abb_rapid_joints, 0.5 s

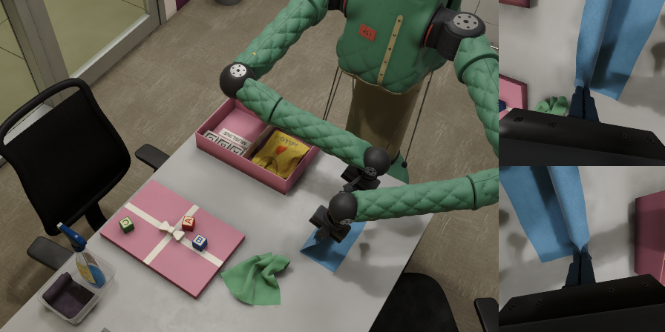R joints 85 7 -97 101 -96 99 95, 618 171 847, 1 -27 -96, 0 -96 27, 2. L joints 87 44 -96 96 96 -70 -130, 824 175 858, 0 -26 -96, 0 96 -26, 2. Torso joints 619. Base. Camera 1670 474 2324, -51 -34 -79, -56 83 1
T_ROB_R: MoveAbsJ [84.9,7.2,-97.1,101.1,-96.1,98.8,94.7], vmax, fine, tool0;
T_ROB_R: g_MoveTo 1.8;
T_ROB_L: MoveAbsJ [86.5,44.5,-95.9,96.4,95.8,-69.7,-130.1], vmax, fine, tool0;
T_ROB_L: g_MoveTo 1.7;
Set_torso [619.4];
Set_base [0.0,0.0,0.0];

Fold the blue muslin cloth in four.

T_ROB_R: MoveAbsJ [88.0,0.8,-103.2,94.5,-91.9,99.7,94.3], vmax, fine, tool0;
T_ROB_R: g_MoveTo 0.0;
T_ROB_L: MoveAbsJ [82.2,47.9,-93.2,94.9,100.1,-64.4,-137.4], vmax, fine, tool0;
T_ROB_L: g_MoveTo 0.0;
Set_base [0.0,0.2,0.0];
